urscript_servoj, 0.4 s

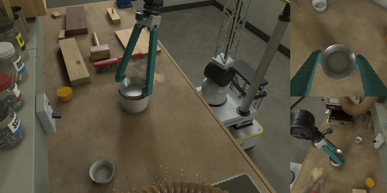R joints -15 -1 104 8 56 161, 717 226 124, 33 20 -92, 52 -85 0, 131. Torso joints 146. Camera 911 955 775, -24 -68 -69, -94 33 0
servoj([-0.2666, -0.0233, 1.8078, 0.1315, 0.9808, 2.8062])
rq_move(79)
set_torso([0.146])

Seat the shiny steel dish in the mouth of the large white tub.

servoj([-0.2664, -0.0250, 1.8302, 0.1337, 0.9563, 2.8027])
rq_move(87)
